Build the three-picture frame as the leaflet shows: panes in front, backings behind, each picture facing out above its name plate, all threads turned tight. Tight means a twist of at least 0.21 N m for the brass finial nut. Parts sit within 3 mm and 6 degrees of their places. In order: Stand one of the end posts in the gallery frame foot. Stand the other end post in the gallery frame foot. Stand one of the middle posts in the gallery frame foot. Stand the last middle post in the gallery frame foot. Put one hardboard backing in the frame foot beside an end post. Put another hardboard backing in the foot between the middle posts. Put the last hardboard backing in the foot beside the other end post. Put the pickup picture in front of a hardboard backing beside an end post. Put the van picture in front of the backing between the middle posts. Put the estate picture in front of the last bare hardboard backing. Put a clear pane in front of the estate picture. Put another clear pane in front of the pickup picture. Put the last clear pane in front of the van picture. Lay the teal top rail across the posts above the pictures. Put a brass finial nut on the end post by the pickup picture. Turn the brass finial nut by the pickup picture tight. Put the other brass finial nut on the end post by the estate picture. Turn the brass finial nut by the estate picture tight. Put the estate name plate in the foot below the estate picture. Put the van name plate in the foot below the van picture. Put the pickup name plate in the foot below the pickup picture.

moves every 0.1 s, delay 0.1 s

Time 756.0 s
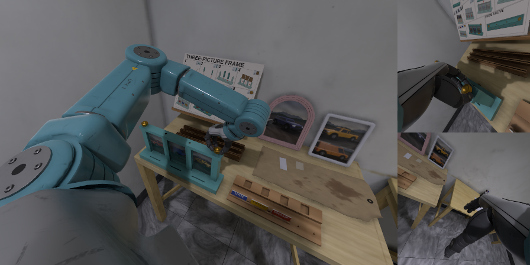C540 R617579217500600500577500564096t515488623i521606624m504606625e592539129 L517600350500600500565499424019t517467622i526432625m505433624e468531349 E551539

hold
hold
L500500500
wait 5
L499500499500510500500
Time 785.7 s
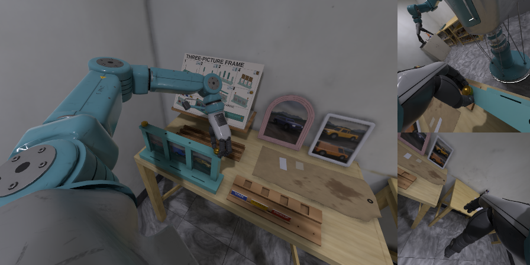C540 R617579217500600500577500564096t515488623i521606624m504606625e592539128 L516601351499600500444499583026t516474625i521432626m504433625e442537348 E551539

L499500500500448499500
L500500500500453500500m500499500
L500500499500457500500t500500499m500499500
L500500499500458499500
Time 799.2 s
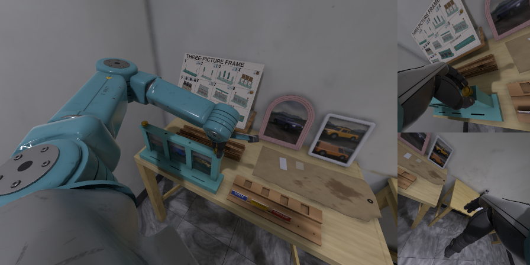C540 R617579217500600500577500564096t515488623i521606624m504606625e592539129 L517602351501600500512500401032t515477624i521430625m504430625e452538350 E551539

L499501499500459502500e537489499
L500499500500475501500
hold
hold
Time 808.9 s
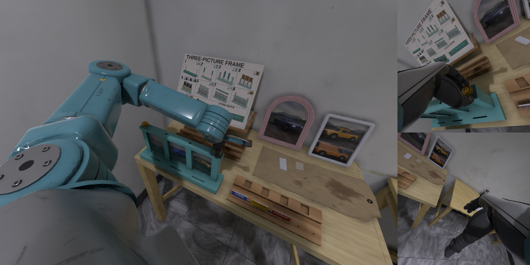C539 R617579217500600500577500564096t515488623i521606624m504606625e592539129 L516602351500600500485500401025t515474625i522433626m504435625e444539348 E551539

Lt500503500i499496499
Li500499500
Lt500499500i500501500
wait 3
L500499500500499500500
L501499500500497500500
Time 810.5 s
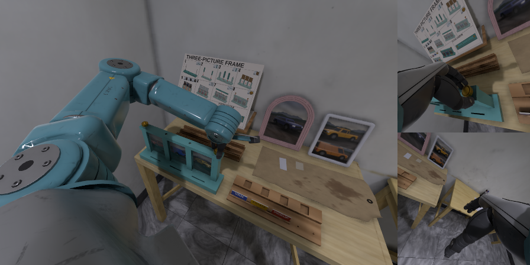C539 R617579217500600500577500564096t515488623i521606624m504606625e592539129 L516602351500600500505500400032t515477624i521429625m504430625e450538349 E551539

hold
Lt500495500i500505500m500505500
L500501500
Li500505500m500505500
Lt500496500i500505500m500506500
Lt500501500i500501500m500505500
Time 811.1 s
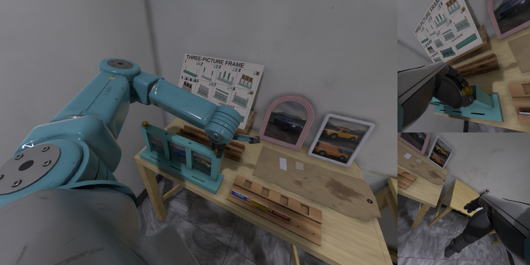C539 R617579217500600500577500564096t515488623i521606624m504606625e592539129 L516602351500600500505500400024t515473624i521433625m504435625e450538349 E551539

Lm500506500
Lt501487497i499509498m500504498
Lt503473491i499517494m501507496
Lt504463484i499523490m501510494
Lt504471489i499519493m501508496
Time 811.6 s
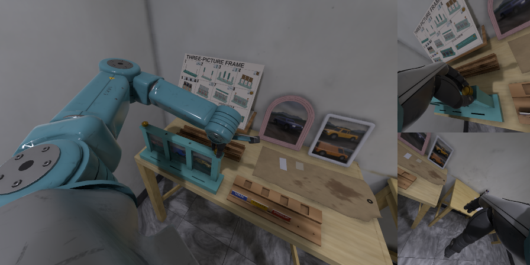C539 R617579217500600500577500564096t515488623i521606624m504606625e592539129 L516602351500600500505500400019t514471624i521436625m504438625e450538349 E551539

Lt504476492i499516494m500507497
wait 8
L500500500500506500500
L500500500500513500500
L500500500500516500500
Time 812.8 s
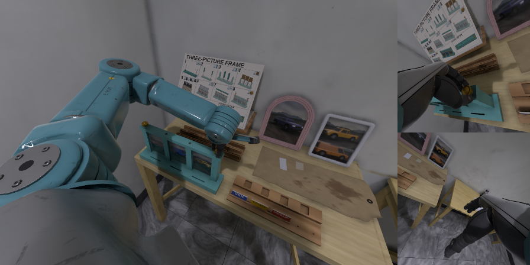C539 R617579217500600500577500564096t515488623i521606624m504606625e592539129 L516602351500600500502500400018t514471624i521436625m504439625e449538349 E551539

L500500500500516500500
L501500500500510500500t502473489i499520493
L501500500500504500500t501470488i499522492m501507497
Lt501467485i499524490m501508496
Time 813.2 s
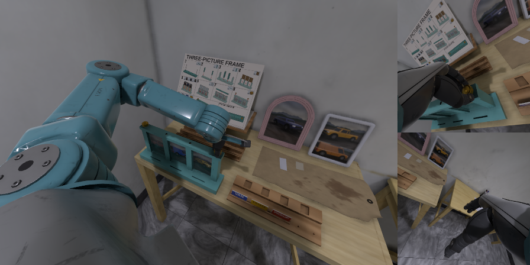C539 R617579217500600500577500564096t515488623i521606624m504606625e592539129 L516602351500600500482500402018t518471624i521435625m504440624e443539348 E551539

Lt500467485
hold
L501499500500505500500t500468486i499525490
L502499500500512500500
L502499500500513500500
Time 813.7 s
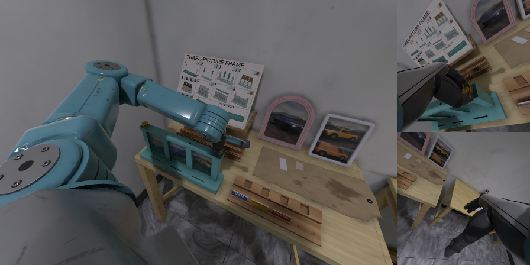C539 R617579217500600500577500564096t515488623i521606624m504606625e592539129 L516602351500600500479500402017t518470624i521435625m504440624e442539348 E551539

L501499500500508500500
Lt498468486
hold
hold
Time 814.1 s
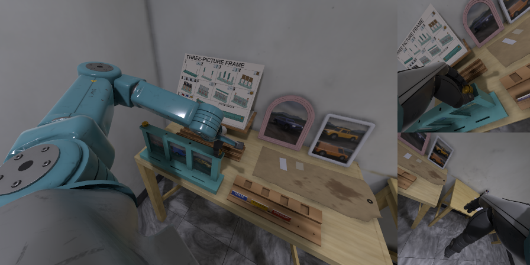C540 R617579217500600500577500564096t515488623i521606624m504606625e592539129 L516602351500600500468500405017t518470624i520435625m504440624e439539347 E551539

L501500500500508500500
L501500500500514500500
L501499500500512499500
Lt497468486m501507497
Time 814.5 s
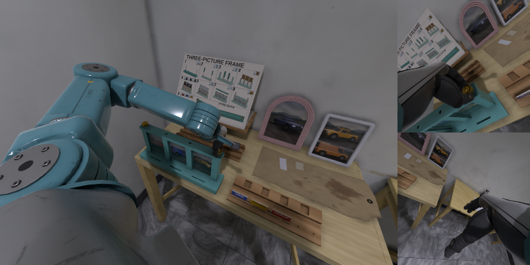C539 R617579217500600500577500564096t515488623i521606624m504606625e592539129 L516602351500600500459500409017t518470624i520435625m504440624e436540346 E551539

hold
hold
L501500500500508500500
L501500500500515500500
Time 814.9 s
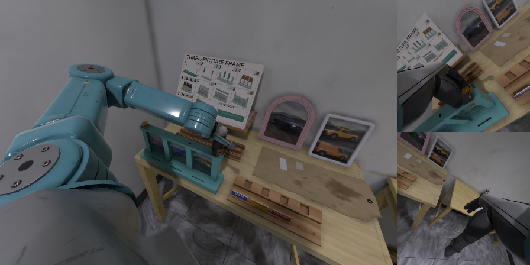C540 R617579217500600500577500564096t515488623i521606624m504606625e592539129 L516602351500600500455500411017t517470624i520435625m504440624e434540345 E551539

L501499500500512500500
Lt497468486
hold
hold
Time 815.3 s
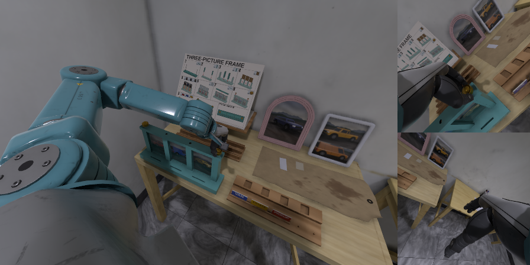C540 R617579217500600500577500564096t515488623i521606624m504606625e592539129 L516602351500600500443500418017t516470624i520435625m504440624e431540344 E551539

L501500500500508500500
L501500500500515500500
L501499500500512500500
hold
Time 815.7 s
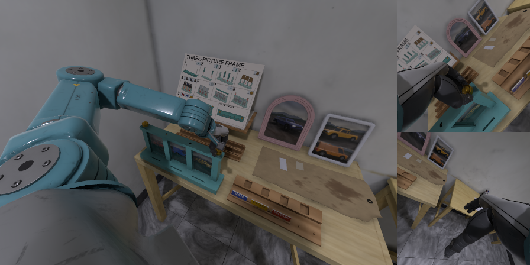C540 R617579217500600500577500564096t515488623i521606624m504606625e592539129 L516602351500600500435500424017t515470624i520434625m504440624e428541343 E551539

hold
Lt497475491i501520493m501505498
Lt498491497i501507498m500502499
Lt500501500i500499500m500499500
hold
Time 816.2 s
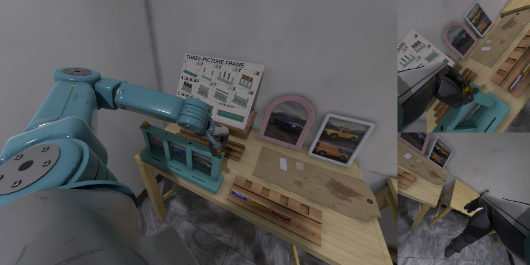C540 R617579217500600500577500564096t515488623i521606624m504606625e592539129 L516602351500600500433500426019t516471624i521434626m504440625e428541342 E551539

Lt499501500i499498500m500498500
Lt499501500i499498500m500498500
Lt500505500i500494500m500493500
Lt499508500i501493500m500488500
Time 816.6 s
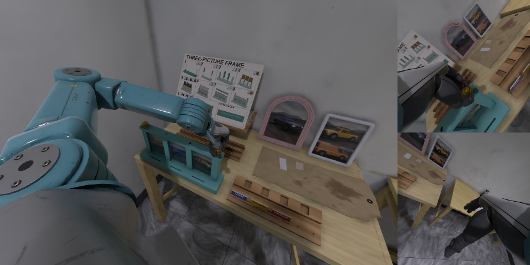C539 R617579217500600500577500564096t515488623i521606624m504606625e592539129 L516602351500600500432500427024t516474624i519431626m504437625e428541342 E551539

Lt499506500i501496500m501490500
Li501499500m501495500
Li501501500
Lt500499500
Lt500499500
hold
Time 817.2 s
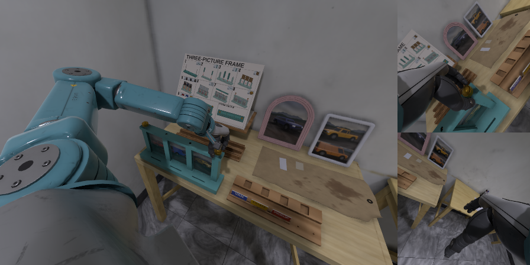C539 R617579217500600500577500564096t515488623i521606624m504606625e592539129 L516602351500600500432500427037t515479624i521427626m504426625e427541342 E551539

hold
R500497500 L500498500
R500490500e499493500 L500491500e498497499
R500482500e499486500 L500481500e497492497
R499475499e499483500 L499475499e497489497
R499476499e500486501 L499476499e498490497
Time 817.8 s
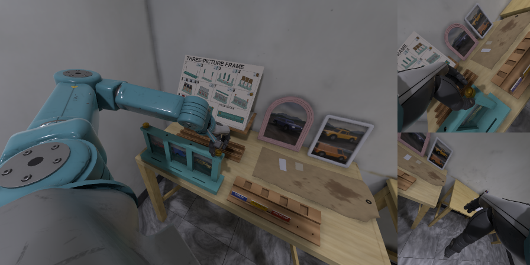C540 R618578218500600500577500564096t515488623i521606624m504606625e592540129 L517601352500600500432500427037t515479624i521427626m504426625e428542342 E551539

R501481501e501489501 L500481500e499491497
R501484501500500500500e501491502 L501484501e500492497
R500486500e500490501 L501486500e500493498
R500492500e499491500 L500492500e500496497
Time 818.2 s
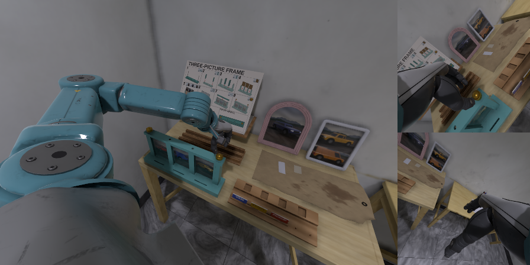C540 R620577219500600500577500564096t515488623i521606624m504606625e594542131 L519599353500600500432500427037t515479624i521427626m504426625e429546343 E551539

L500498500e500501498
hold
hold
hold
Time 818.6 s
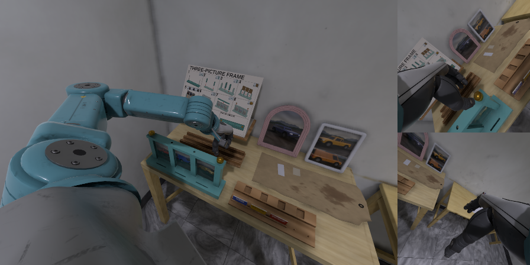C539 R621579220500600500577500564096t515488623i521606624m504606625e595544132 L520602354500600500432500427037t515479624i521427626m504426625e430550343 E551539

hold
L508502492502499498500
L518505483505497496500
L529508472508495494500
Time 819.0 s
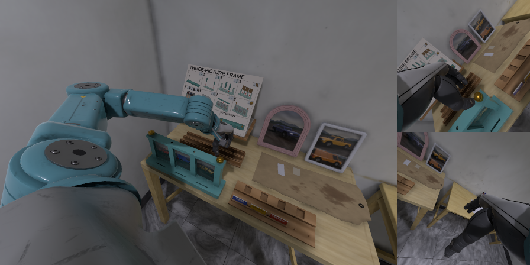C539 R621579220500600500577500564096t515488623i521606624m504606625e595544132 L521602353501600501433502426037t515479624i521427626m504426625e431550344 E551539

L536509465510493492500
L541511461512492490500
L542513460513492490500
L540518462514491490500e565547483
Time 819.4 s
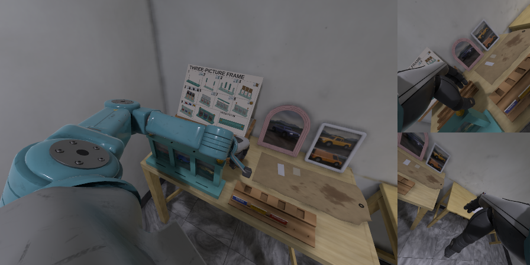C539 R621579220500600500577500564096t515488623i521606624m504606625e595544132 L535606340511598515441519422037t515479624i521427626m505426625e449565345 E551539

L536524465514491491500e559542476
L530531470512494492500e546535473
L524538475508496495500e532530473
L518546483504498497500e519525476
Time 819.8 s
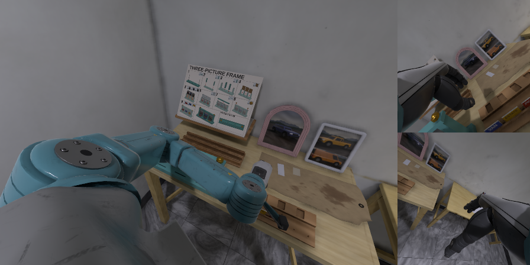C539 R621579220500600500577500564096t515488623i521606624m504606625e595544133 L551616326520592535454540421037t515479624i521427626m505427625e473583337 E551539

L513554488e510521479
L507556494
L502553498
L500543499
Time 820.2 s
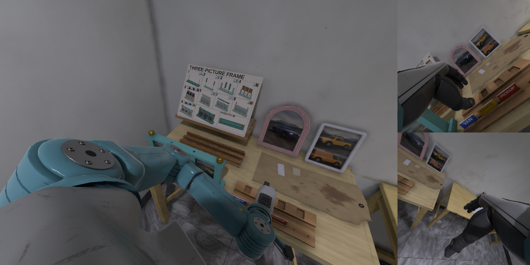C539 R621579220500600500577500564096t515488623i521606624m504606625e595544132 L557637321522589539457545422037t515479624i521427626m505427625e479593327 E551539

L499530500
L500515500
hold
hold
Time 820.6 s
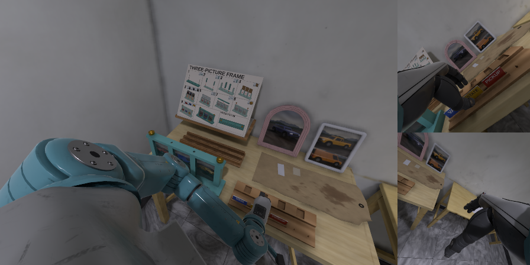C539 R621579220500600500577500564096t515488623i521606624m504606625e595544132 L557650321522590539456544422037t515479624i521427626m505427625e478597323 E551539

hold
L500500501t502486500i500497500m500497500
Lt503478497e503497502
Lt503477497
Lt503477494
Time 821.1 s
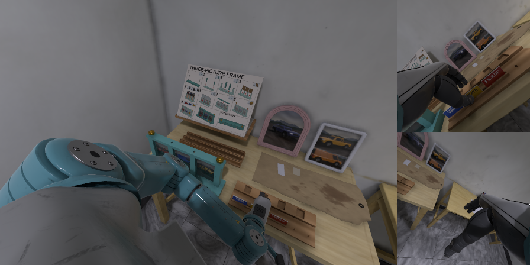C539 R621579220500600500577500564096t515488623i521606624m504606625e595544132 L557650321522590538456544422029t517469624i521425626m504424625e478597323 E551539

hold
hold
hold
hold
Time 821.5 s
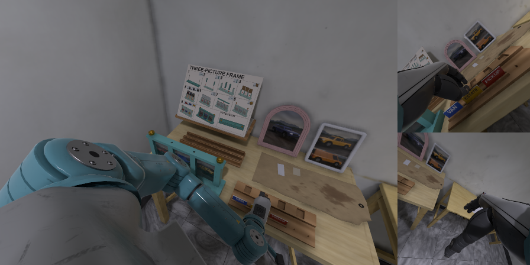C539 R621579220500600500577500564096t515488623i521606624m504606625e595544132 L557650321522590538456544422008t519447619i521424626m504424625e478597323 E551539

hold
L500508501501500501500
L500516501
L499518501
L499514500
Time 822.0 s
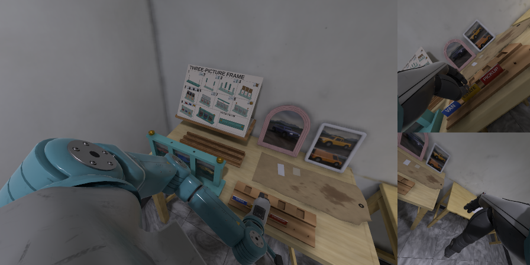C539 R621579220500600500577500564096t515488623i521606624m504606625e595544132 L557654321521590539456545422007t520446618i521424626m504424625e479598322 E551539

L500507500
L500502500
hold
hold
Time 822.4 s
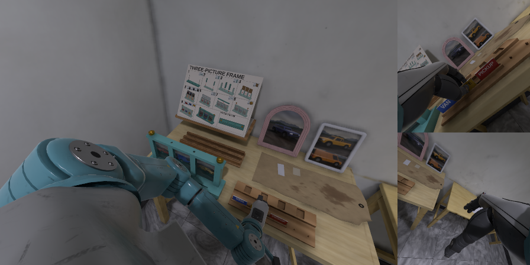C539 R621579220500600500577500564096t515488623i521606624m504606625e595544132 L557657321521589539456545422007t520446618i521424626m504424625e479599321 E551539

Li500505500m500503501
Li502503501m499503501
Li502505500
Li501506499m500503501
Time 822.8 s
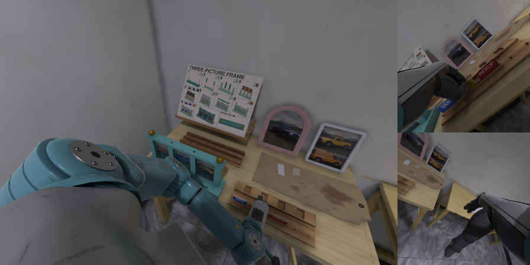C539 R621579220500600500577500564096t515488623i521606624m504606625e595544132 L557657321521590539456545422004t520446618i522427626m504426626e479599321 E551539

Li500506499m500503500
Li499505499m500504500
Li499505500m500504500
Lt499499500i499505499m500504500
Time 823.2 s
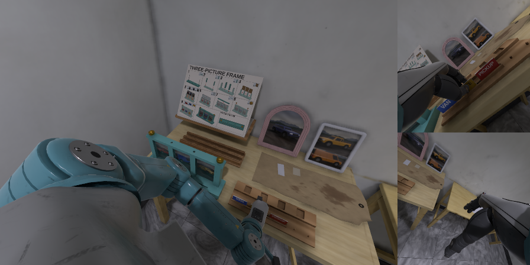C539 R621579220500600500577500564096t515488623i521606624m504606625e595544132 L557657321521590539456545422000t520446618i522432625m504430626e479599321 E551539

Lt498498499i500504499m500504499
L500501500m500505499
Lt498496498m500505499
Lt499496498
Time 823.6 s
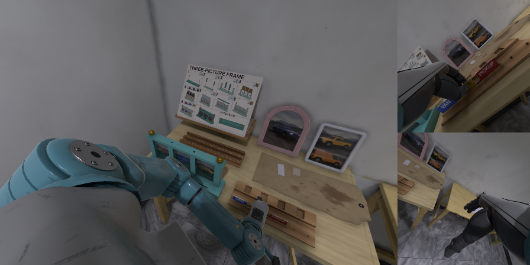C539 R621579220500600500577500564096t515488623i521606624m504606625e595544132 L557657321521589539456545422000t518446618i522433625m504433626e479599321 E551539

hold
L499493500
L498480500
L486473504501501501500e488490516
L465477508502502502500e473486523
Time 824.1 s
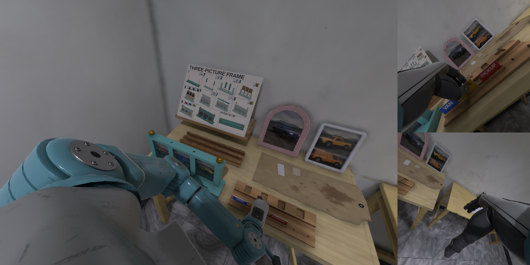C540 R621579220500600500577500564096t515488623i521606624m504606625e595544132 L556654321521590539456544422000t518446618i522433625m504434626e478598322 E551539

L447486513504503504500e459484525
L439494515504504505500e451482522
L437498518504504505500e448478519
L438499522505504504500e448474516
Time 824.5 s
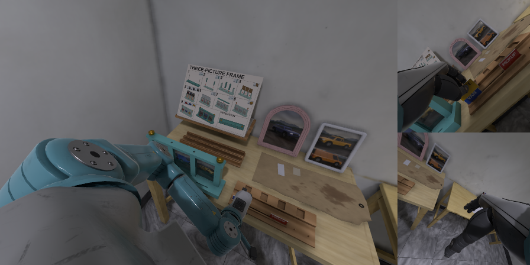C540 R621579220500600500577500564096t515488623i521606624m504606625e595544132 L537647326519589542450545426000t518446618i522433625m504435626e463591331 E551539

L440500526505504504500e449469514
L442500530505504505500e452465511
L449502531504504504500e459466507
L459504529503503503500
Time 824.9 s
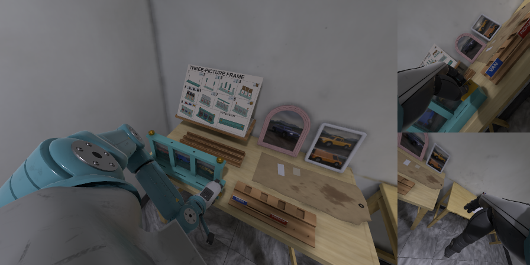C540 R621579220500600500577500564096t515488623i521606624m504606625e595544132 L512646336516587547443547433000t518446618i522433625m504435626e442579337 E551539

L475507524503502502500
L492508518
L501507511500500501500
L503503506
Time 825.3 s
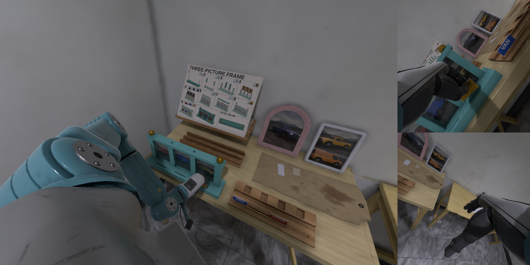C539 R621579220500600500577500564096t515488623i521606624m504606625e595544132 L500649347515585550439548437000t518446618i522433625m504435626e433571338 E551539

L501501502
hold
hold
L501502499503496495500
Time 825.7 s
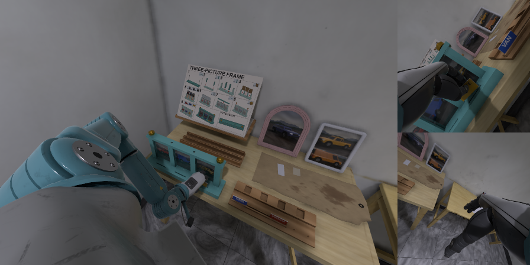C539 R621579220500600500577500564096t515488623i521606624m504606625e595544132 L501650348515586549439547436000t518446618i522433625m504435626e433571338 E551539

L501503498505492492500
L501503497504494494500
hold
hold
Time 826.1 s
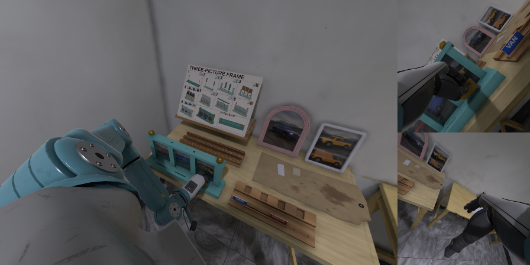C539 R621579220500600500577500564096t515488623i521606624m504606625e595544132 L501651348517582555448555435000t518446618i523433625m504435626e436576337 E551539

hold
L500501501501499500500
L500503501
L500504501500499500500
hold
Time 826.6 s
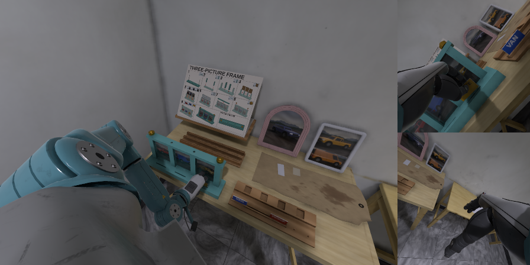C539 R621579220500600500577500564096t515488623i521606624m504606625e595544132 L501651348517581556448555435000t518446618i523433625m504435626e436577336 E551539

L500501499
L499501498
hold
L499501499
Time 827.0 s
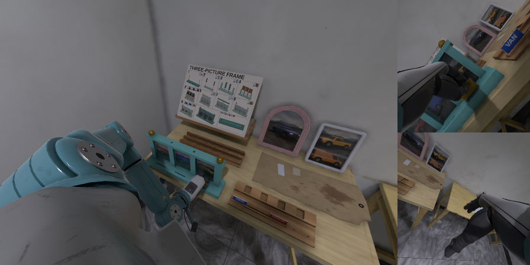C539 R621579220500600500577500564096t515488623i521606624m504606625e595544132 L501652348517582555449555434000t518446618i523433625m504435626e436578336 E551539

hold
L500502500
L501502501
hold
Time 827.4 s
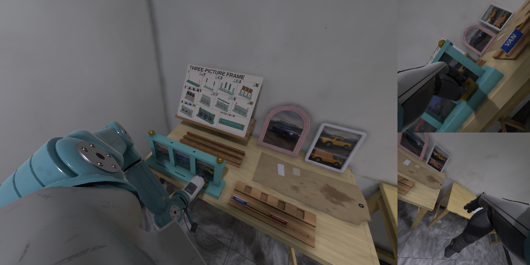C539 R621579220500600500577500564096t515488623i521606624m504606625e595544132 L501652347517581556449555434000t518446618i523433625m504435626e436578336 E551539

hold
L500500500
hold
L500498500500500501500
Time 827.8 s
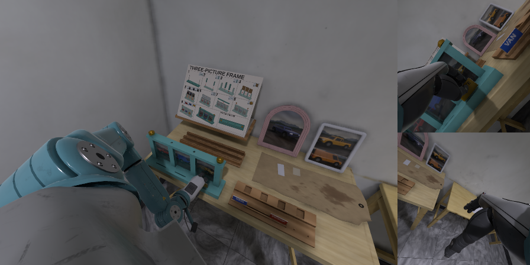C539 R621579220500600500577500564096t515488623i521606624m504606625e595544132 L501653348517582555449555434000t518446618i523433625m504435626e437578336 E551539

L500495500501500502500
L501494501501500505500
L501495501502500508500
L501497501502500507500
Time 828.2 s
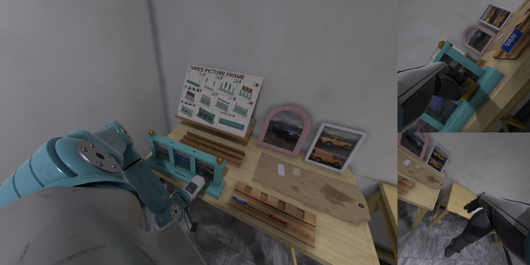C539 R621579220500600500577500564096t515488623i521606624m504606625e595544132 L501651348514582556447554435000t518446618i523433625m504435626e436577336 E551539

L500499500501500504500
L500499500
hold
hold
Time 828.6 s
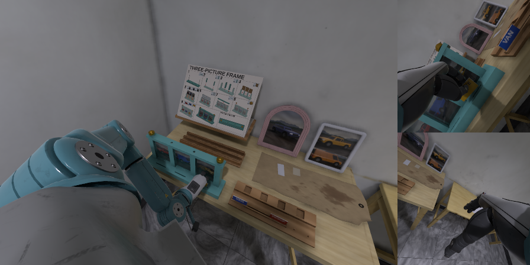C539 R621579220500600500577500564096t515488623i521606624m504606625e595544132 L501650348508581557443551436000t518446618i523433625m504435626e437577337 E551539

L500503499499501497500
L500505499498502495500
L499505499
L499503500
